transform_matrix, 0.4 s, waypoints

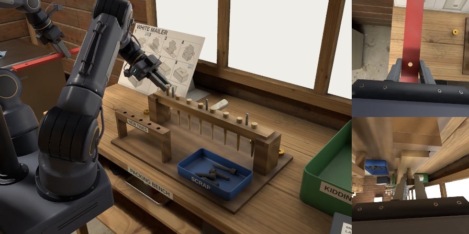R 521 -45 1009, 20 -77 -61, 97 25 0, 16. L 364 337 1093, 42 0 -91, -1 -100 0, 36. Base. Camera -239 -841 1492, 62 62 -48, 69 -72 -4
right matrix: -0.158 0.967 0.199 0.521 0.590 0.254 -0.766 -0.045 -0.791 -0.004 -0.611 1.009; gripper: 0.016
left matrix: 0.906 -0.007 0.424 0.364 -0.006 -1.000 -0.003 0.337 0.424 0.001 -0.906 1.093; gripper: 0.036
base: 0.000 0.000 0.000

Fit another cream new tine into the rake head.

right matrix: -0.156 0.967 0.201 0.521 0.596 0.254 -0.762 -0.044 -0.788 0.000 -0.616 0.992; gripper: 0.031
left matrix: 0.905 -0.007 0.425 0.364 -0.006 -1.000 -0.002 0.337 0.425 -0.001 -0.905 1.093; gripper: 0.024
